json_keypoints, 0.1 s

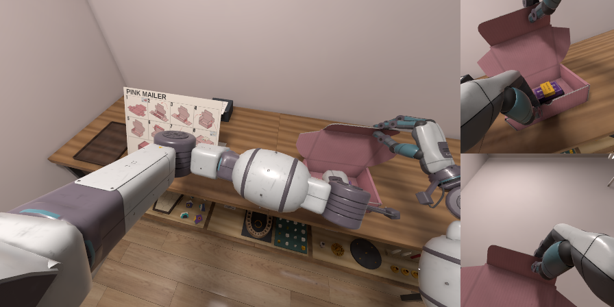R 680 -325 268, 74 48 -46, 51 3 86, 0, tips 22 48 153, 30 68 155, 6 64 154. L 537 -249 70, 10 -26 -96, -99 -5 -9, 0, tips 22 -52 152, 25 -68 155, 9 -54 84. Base. Head 14 49. Camera 164 20 637, 64 16 -75, 25 -97 0
{"right": {"points": [590.8, -383.3, 323.4, 675.0, -325.6, 259.4, 685.3, -325.1, 276.5], "thumb": [22.3, 48.5, 152.5], "index": [29.8, 67.6, 155.4], "middle": [6.1, 63.7, 154.2]}, "left": {"points": [524.5, -218.3, 185.6, 527.0, -249.8, 69.3, 546.9, -248.7, 71.2], "thumb": [21.9, -51.7, 152.3], "index": [24.6, -67.9, 155.0], "middle": [8.7, -54.3, 84.1]}, "base": [0.0, 0.0, 0.000], "head": [0.250, 0.851]}

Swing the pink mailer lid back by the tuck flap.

{"right": {"points": [573.3, -388.2, 310.4, 658.6, -327.6, 250.8, 668.3, -327.4, 268.3], "thumb": [25.6, 80.6, 138.0], "index": [28.5, 40.7, 143.0], "middle": [6.7, 53.9, 149.1]}, "left": {"points": [523.7, -218.9, 180.8, 525.5, -249.8, 64.4, 545.4, -248.8, 66.1], "thumb": [26.1, -82.4, 137.5], "index": [31.5, -35.2, 138.4], "middle": [8.7, -54.3, 80.8]}, "base": [-0.1, -0.1, 0.000]}
